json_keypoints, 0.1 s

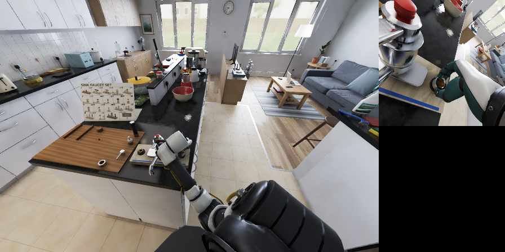R 433 -341 57, 0 0 -100, 62 -78 0, 29, tips 16 23 124, 25 68 125, 6 67 124, -10 43 56, -22 42 51. Base. Head -42 38. Camera 57 -60 624, 58 -52 -63, -67 -74 0
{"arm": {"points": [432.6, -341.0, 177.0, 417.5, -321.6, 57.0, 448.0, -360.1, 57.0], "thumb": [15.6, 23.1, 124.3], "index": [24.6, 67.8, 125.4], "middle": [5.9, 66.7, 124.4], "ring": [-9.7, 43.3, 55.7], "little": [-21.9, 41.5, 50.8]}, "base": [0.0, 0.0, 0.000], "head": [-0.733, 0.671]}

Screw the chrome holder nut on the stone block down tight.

{"arm": {"points": [433.5, -341.7, 177.6, 422.9, -328.0, 57.6, 444.4, -354.7, 57.6], "thumb": [18.6, 48.1, 117.3], "index": [22.6, 54.8, 122.4], "middle": [5.9, 57.7, 121.4], "ring": [-9.8, 43.5, 55.6], "little": [-21.6, 41.5, 50.7]}, "base": [0.0, -0.1, 0.000]}
